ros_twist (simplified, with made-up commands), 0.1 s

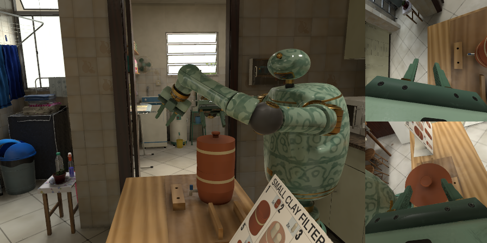R 418 20 332, -3 71 -71, 100 5 0, 74. L 633 109 378, 45 -47 -76, -79 19 -59, 39. Base. Camera 635 1065 540, -8 -98 -18, -100 8 -2

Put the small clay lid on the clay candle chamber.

right_twist: {linear: {x: 0.013, y: -0.126, z: 0.110}, angular: {x: 0.00, y: -0.03, z: -0.01}}
right_gripper: {position: 0.080}
left_twist: {linear: {x: 0.000, y: 0.000, z: 0.000}, angular: {x: 0.00, y: 0.00, z: 0.00}}
left_gripper: {position: 0.039}
cmd_vel: {linear: {x: 0.000, y: 0.000}, angular: {z: 0.00}}
